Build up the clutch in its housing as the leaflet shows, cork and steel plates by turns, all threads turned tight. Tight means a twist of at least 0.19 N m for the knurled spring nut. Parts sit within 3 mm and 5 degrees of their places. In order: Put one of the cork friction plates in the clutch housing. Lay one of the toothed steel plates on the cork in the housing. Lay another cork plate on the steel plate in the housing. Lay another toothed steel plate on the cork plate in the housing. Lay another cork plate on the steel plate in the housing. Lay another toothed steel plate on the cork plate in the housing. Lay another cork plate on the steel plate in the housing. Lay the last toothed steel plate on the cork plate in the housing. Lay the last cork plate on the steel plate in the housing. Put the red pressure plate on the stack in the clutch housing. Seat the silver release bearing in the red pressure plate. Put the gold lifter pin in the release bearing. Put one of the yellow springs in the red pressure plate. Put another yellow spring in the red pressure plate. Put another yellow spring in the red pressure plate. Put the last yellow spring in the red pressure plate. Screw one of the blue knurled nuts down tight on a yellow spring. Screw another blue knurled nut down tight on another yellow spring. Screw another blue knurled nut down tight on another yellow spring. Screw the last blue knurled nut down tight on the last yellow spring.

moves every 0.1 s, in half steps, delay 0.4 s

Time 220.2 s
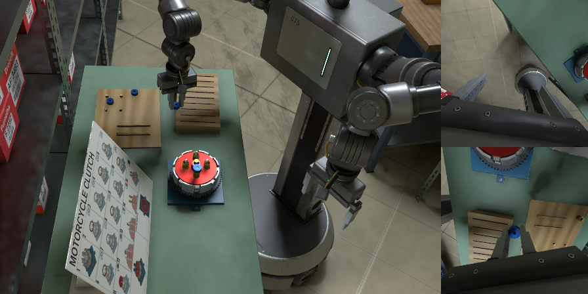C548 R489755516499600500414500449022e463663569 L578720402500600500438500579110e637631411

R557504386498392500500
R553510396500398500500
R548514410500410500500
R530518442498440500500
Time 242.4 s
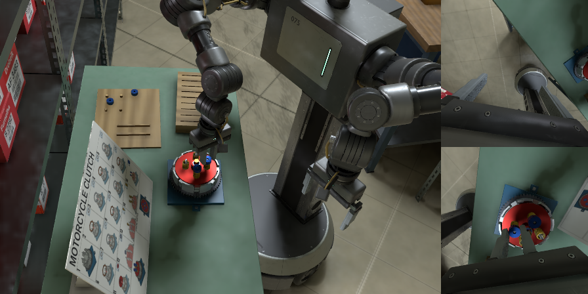C548 R513762470500600500411500454024e490665520 L578720402500600500438500579110e638630411

R500500502500622500500
R500500502500622500500e500498500
R500500502500624500500e500500500
R500500502500624500500e502494500
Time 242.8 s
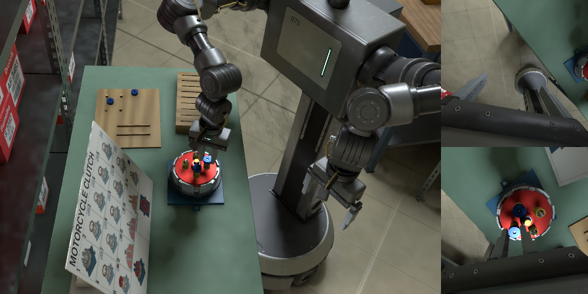C548 R513762470500600500408500540024e487671521 L578720402500600500438500579110e638631411

R500500502500624500500e500502500
R500500502500624500500e500498500
R500500500500624500500e498504500
R500500500500622500500e502494500
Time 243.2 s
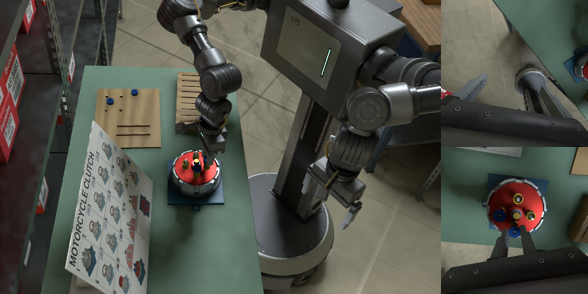C548 R513763470500600500472500596024e487671521 L578720402500600500438500579110e637630411

R500500500500622500500
R500500500500622500500e500500500
R500498500500624500500e498500502
R500498500500624500500e502492500
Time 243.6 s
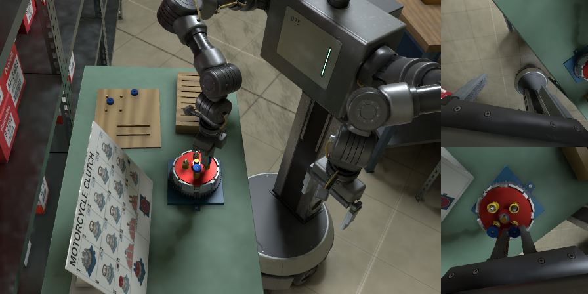C548 R513763470500600500557500582024e487671521 L578719402500600500438500579110e637630411

R500498500500624500500
R498498500500598500500e496506502
R498498500500550500500
hold
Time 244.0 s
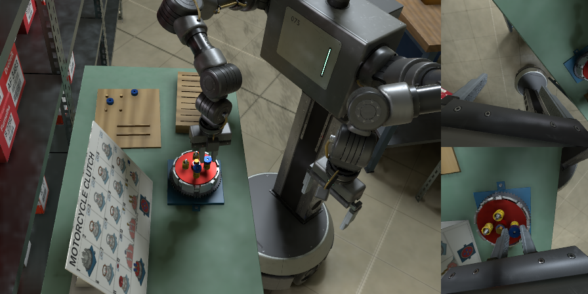C548 R513763470500600500600500509024e487671521 L578720402500600500438500579110e637630411

R498498500500502500500
hold
hold
R498498500498450500510
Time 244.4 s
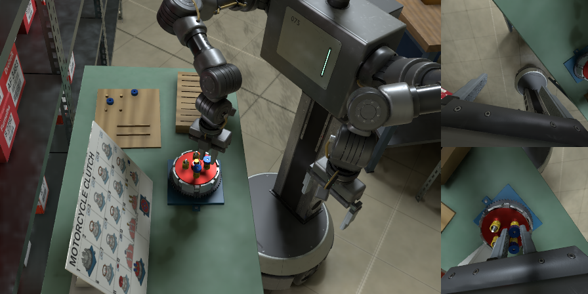C548 R513763470500600500590500455024e487672521 L578719402500600500438500579110e638631411

R498498500498400500507
R498498500500378500500e512468498
R500500500500374500500
R500500500500376500500
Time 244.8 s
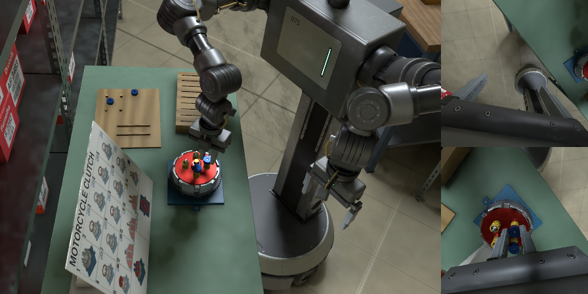C548 R513763470500600500591500457024e487672521 L578719402500600500438500579110e638631411

R500500500500376500500
R500500502500376500500e518468496
R500500502500378500500
R500498500500376500500
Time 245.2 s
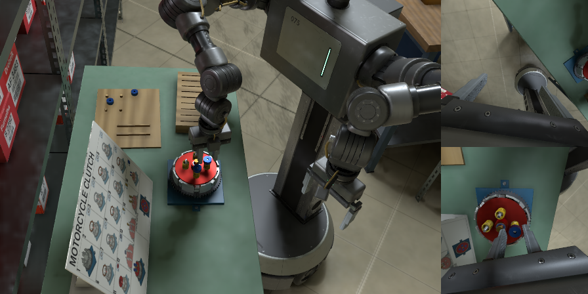C548 R513763470500600500591500541031e489667521 L578720402500600500438500579110e637631411

R500498500500376500500
R500500500500376500500
R500500502500376500500e510484498
R500500500498378500500e500498500
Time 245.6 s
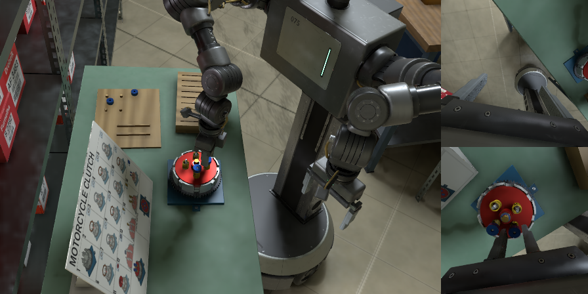C548 R513763470500600500526500596031e492661520 L578719402500600500438500579110e637631411

R500500500498378498500
R500500500500376500500e500500500
R500498500500376500500e500500500
R500500500500378500500e500502500
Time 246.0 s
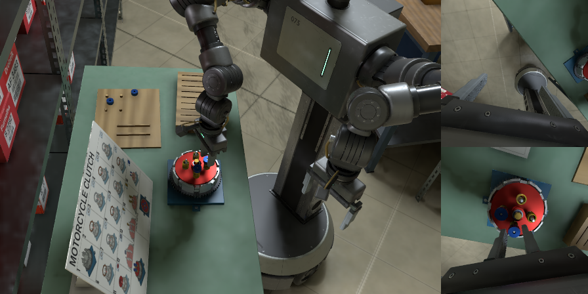C548 R513762470500600500434500575031e495657519 L578719402500600500438500579110e637630411

R500500500500378500500e496504502
R500500502500376500500
R500500502500376500500e498502500
R500500500500376500500e500500500
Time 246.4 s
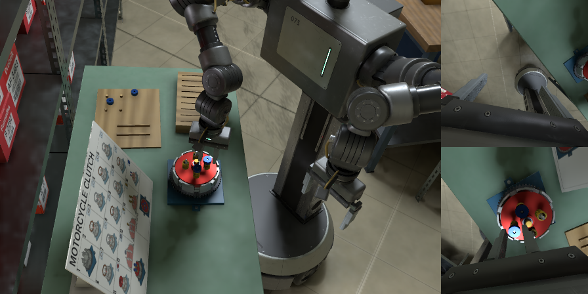C548 R513763470500600500400500507031e496657519 L578720402500600500438500579110e637630411

R500500500500376500500e500500500
R500498500500378500500e500498500
R500500500500376500500
R500500500500376500500
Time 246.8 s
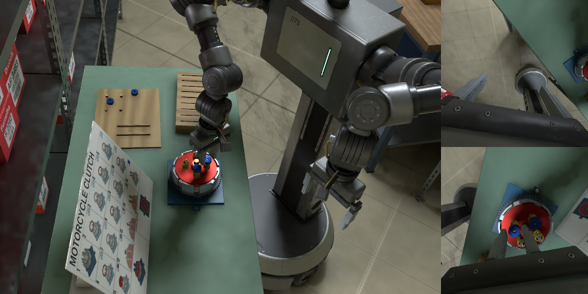C548 R513763470500600500440500420031e496657519 L578719402500600500438500579110e637631411

R500500500500386500500
R500498500500424500500
hold
R500500502
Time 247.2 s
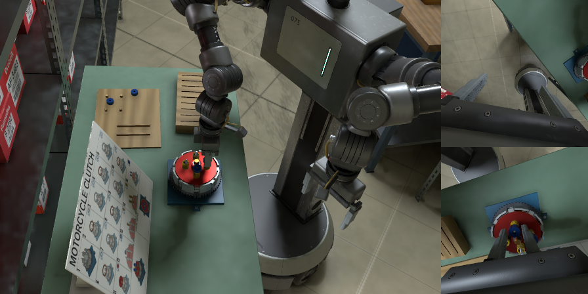C548 R513763470500600500513500401031e496656519 L578719402500600500438500579110e637630411

hold
R500500500500500500500
hold
hold
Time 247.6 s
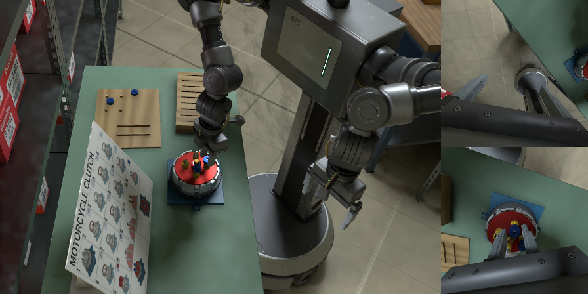C548 R513763470500600500554500416031e499653518 L578720402500600500438500579110e637630411

R500500500500548500480
R500500500500598498500
R498500502500622498500
R498500502500622500500
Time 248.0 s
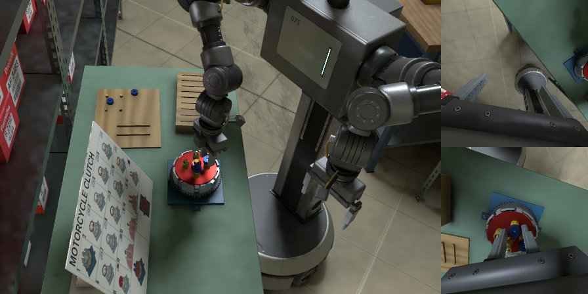C548 R513763470500600500554500416031e499653518 L578719402500600500438500579110e637630411

R500500500500622502500
R500500500500624500500
R500500500500624500500
R500500500500622500500
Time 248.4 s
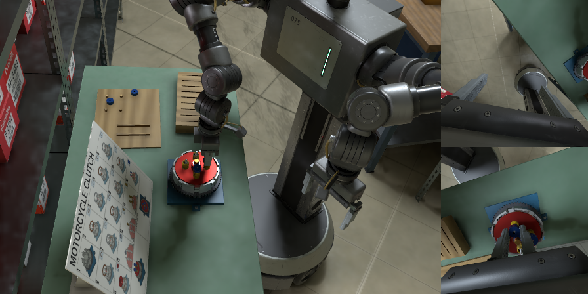C548 R513763470501600500492500400022e495657519 L578720402500600500438500579110e637630411

R500500500500622500500
R500498500500622500500
R500498500500622500500
R500498500500624500500
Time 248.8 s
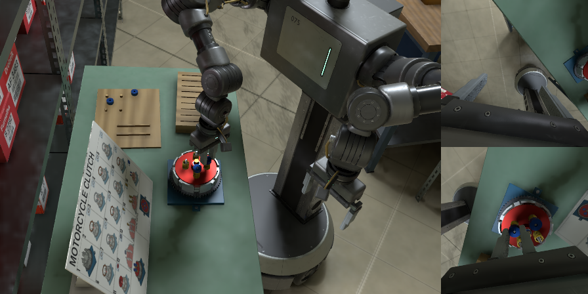C548 R513763470500600500412500452022e490665520 L578719402500600500438500579110e637630411

R500498500500622500500e496508502
R500498500500624500500e502496500
R500498500500622500500e502494500
R500498500500622500500e500500500
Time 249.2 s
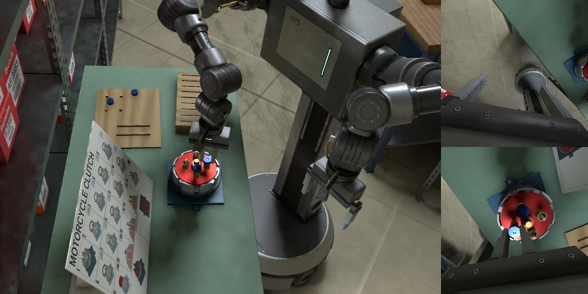C548 R513763470500600500403500526022e488669521 L578720402500600500438500579110e637630411

R500498500500622500500e502494500
R500498500500624500500e500500500
R500498500500624500500e500498500
R500498500500624500500e500500500
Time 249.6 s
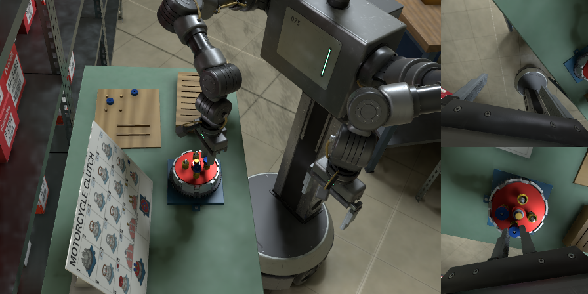C548 R513763470500600500458500591022e487671521 L578719402500600500438500579110e638631411

R500498500500624500500e502496500
R500498500500624500500e500502500
R500498500500626500500e500498500
R500500500500616500500e498498502
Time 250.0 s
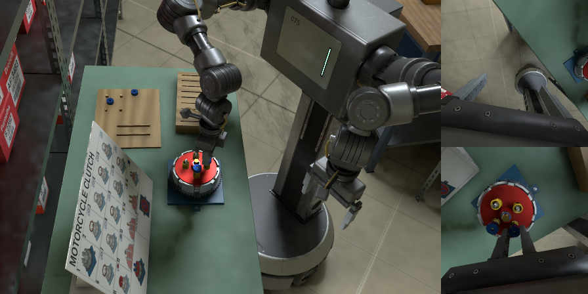C548 R513763470500600500543500590022e487671521 L578719402500600500438500579110e637630411

R500500502500576500500
hold
hold
R500500500
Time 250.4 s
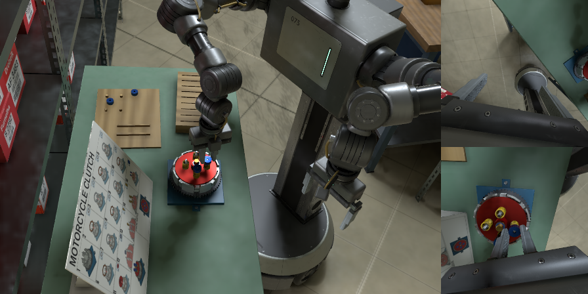C548 R513762470500600500597500525023e488671521 L578719402500600500438500579110e637630411

hold
R500500500500502500510
R500500500500502500509
hold
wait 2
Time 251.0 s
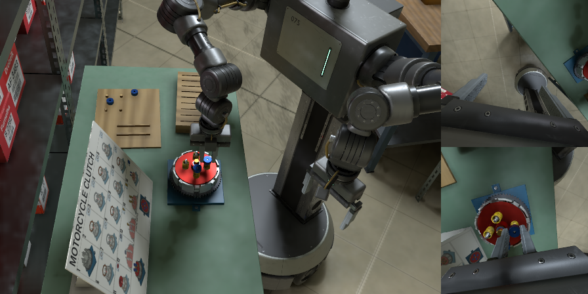C548 R513762470500600500600500503023e488671521 L578719402500600500438500579110e637631411

hold
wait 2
R496486504
R492474514500494500500
R474472540500478500500
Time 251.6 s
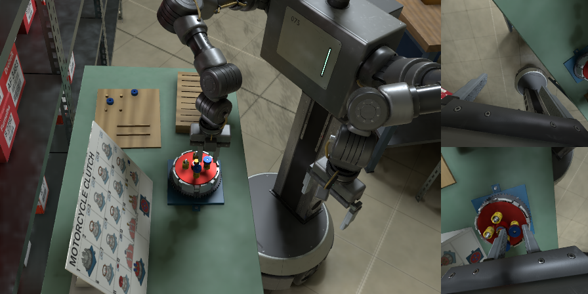C548 R513763470500600500600500502032e488671521 L578719402500600500438500579110e637630411

R454476570500464500500
R436484592500452498500
R429492604500444498500e438474600
R427496610500442500500e445474606
R429496608500442500500
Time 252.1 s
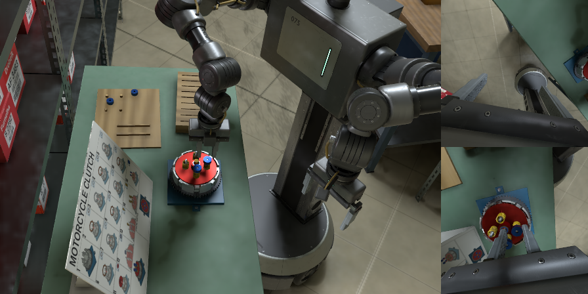C548 R511759473500600500600500509032e485668525 L578720402500600500438500579110e637630411

R429500608502442500500
R429506608502442500500
R429518608500442500500
R431528606500442500500e477510608
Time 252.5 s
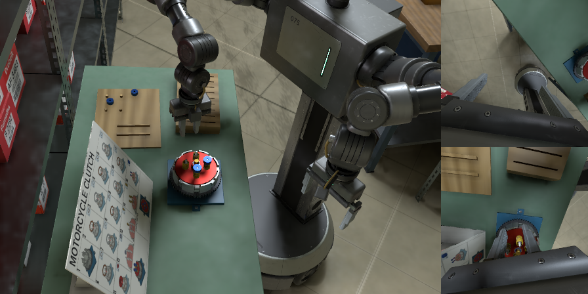C548 R494756497500600499587500550032e469662551 L578719402500600500438500579110e637630411

R431532604500442500500
R430530602500442502500
R431532604500440502500
R431532606500440502500e499538608
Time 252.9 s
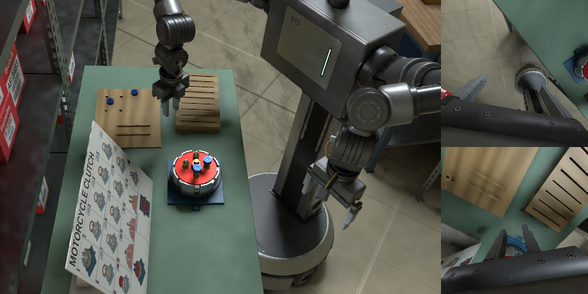C548 R481758516501600500563500577032e463662569 L578720402500600500438500579110e638630411

R431532606500440500500e505540606
R431534604500442500500e510536598
R438538592500446502500e512540582
R450540576502454502500e510540564
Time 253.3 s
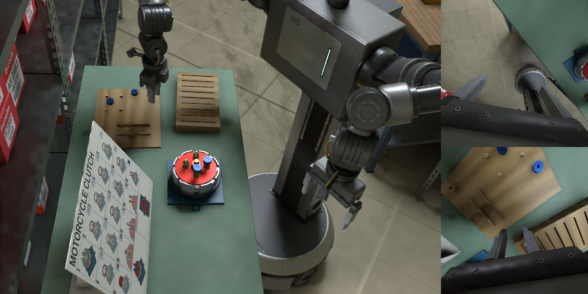C548 R465765540500600500521500598032e460669597 L578719402500600500438500579110e638631411

R470536546502470502500
R486530520500484500500
R496518504500494500500
hold
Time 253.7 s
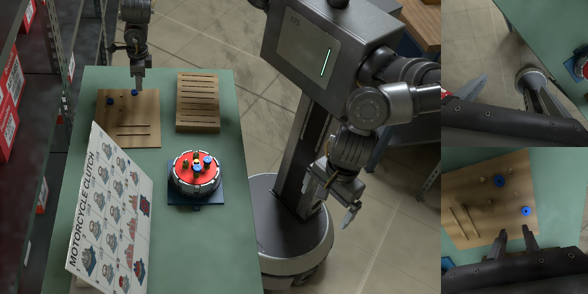C548 R452772558501600499486501599032e461675612 L578719402500600500438500579110e638631411

hold
hold
hold
R502506498
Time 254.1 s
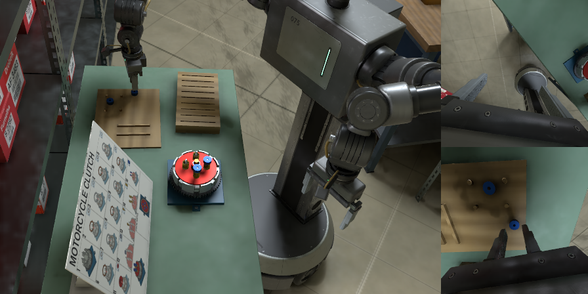C548 R448778565501600500472500596032e462680616 L578720402500600500438500579110e638631411

R502516498e498516500
R500528498e498530502
R500536500e496530498
R500532500
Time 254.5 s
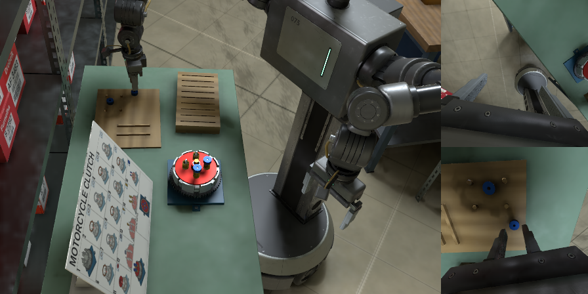C548 R448778565500600500472500596032e462680616 L578719402500600500438500579110e637631411

R500522500
R502514500
hold
R500500500
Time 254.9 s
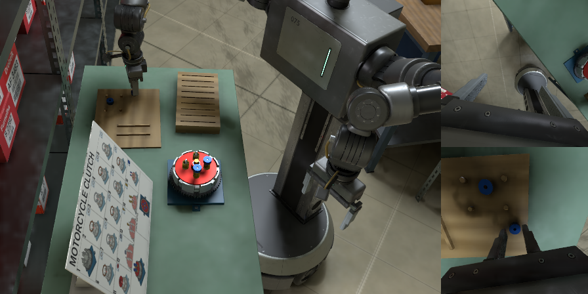C548 R448785564500600500472500596032e461685615 L578719402500600500438500579110e637630411

hold
hold
R500500500500500500479
hold
